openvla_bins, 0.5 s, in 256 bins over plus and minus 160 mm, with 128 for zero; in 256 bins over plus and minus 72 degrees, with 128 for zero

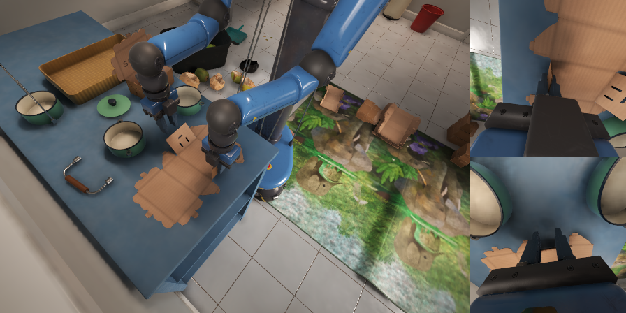R -210 -99 676, -3 57 82, 58 -66 48, 30. L -47 33 644, -10 53 84, -81 -53 23, 5. Base. Camera 593, 10 -52 -85

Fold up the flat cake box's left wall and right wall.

139 138 124 122 135 123 81 128 130 127 128 128 129 0 128 128 128
